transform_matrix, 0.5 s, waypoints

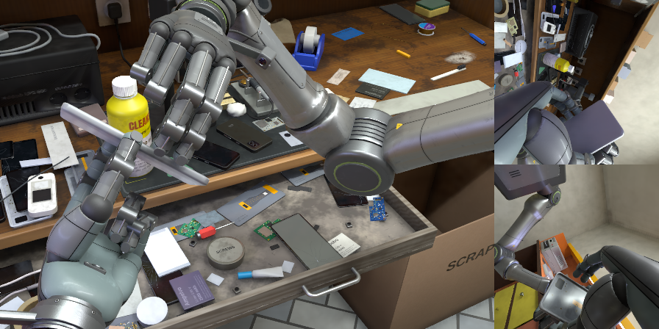R 594 -25 425, 15 78 -61, -54 58 61, 82, tips 18 6 148, 28 105 149, 7 106 149, -12 48 79, -25 46 71. L 627 0 428, -15 -77 62, -54 59 60, 67, tips 18 -14 148, 28 -99 150, 8 -99 149, -12 -51 67, -26 -50 61. Camera 368 378 749, 26 -75 -60, -94 -34 2
right matrix: -0.826 -0.544 0.149 0.594 -0.243 0.581 0.777 -0.025 -0.509 0.605 -0.612 0.425; gripper: 0.082; thumb: 0.018 0.006 0.148; index: 0.028 0.105 0.149; middle: 0.007 0.106 0.149; ring: -0.012 0.048 0.079; little: -0.025 0.046 0.071
left matrix: 0.828 -0.541 -0.145 0.627 0.249 0.588 -0.770 0.000 0.502 0.601 0.622 0.428; gripper: 0.067; thumb: 0.018 -0.014 0.148; index: 0.028 -0.099 0.150; middle: 0.008 -0.099 0.149; ring: -0.012 -0.051 0.067; little: -0.026 -0.050 0.061

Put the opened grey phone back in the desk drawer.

right matrix: -0.825 -0.544 0.151 0.595 -0.242 0.582 0.776 -0.022 -0.510 0.604 -0.612 0.421; index: 0.028 0.106 0.149; middle: 0.007 0.105 0.149
left matrix: 0.825 -0.548 -0.140 0.626 0.252 0.578 -0.776 0.000 0.506 0.605 0.614 0.429; gripper: 0.053; thumb: 0.022 -0.058 0.137; index: 0.027 -0.076 0.147; middle: 0.007 -0.076 0.143; ring: -0.012 -0.051 0.066
